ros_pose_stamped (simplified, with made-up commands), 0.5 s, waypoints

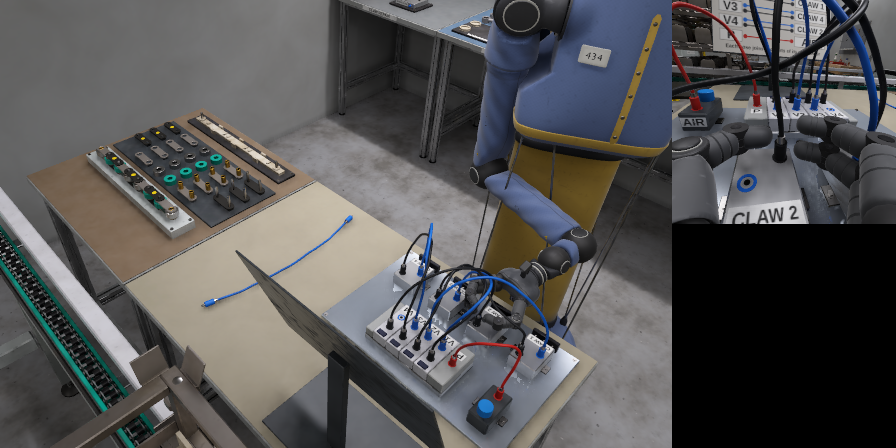R 602 -182 81, 79 -60 -13, -61 -80 2, 23, tips 0 -24 158, 15 22 160, -15 22 160. Base. Camera 1529 -246 1087, -73 -23 -65, -31 95 2
pose: {position: {x: 0.6017, y: -0.1816, z: 0.0812}, orientation: {x: 0.715, y: -0.234, z: 0.622, w: 0.217}}
gripper: {position: 0.0233}
thumb: {thumb_x: 0.0000, thumb_y: -0.0237, thumb_z: 0.1583}
index: {index_x: 0.0152, index_y: 0.0223, index_z: 0.1599}
middle: {middle_x: -0.0152, middle_y: 0.0218, middle_z: 0.1598}
base: {forward: 0.0000, left: 0.0000, turn_left: 0.000}

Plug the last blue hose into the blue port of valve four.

pose: {position: {x: 0.4858, y: -0.1208, z: 0.1012}, orientation: {x: 0.719, y: -0.130, z: 0.673, w: 0.118}}
gripper: {position: 0.0232}
thumb: {thumb_x: 0.0000, thumb_y: -0.0236, thumb_z: 0.1584}
index: {index_x: 0.0152, index_y: 0.0222, index_z: 0.1600}
middle: {middle_x: -0.0152, middle_y: 0.0219, middle_z: 0.1597}
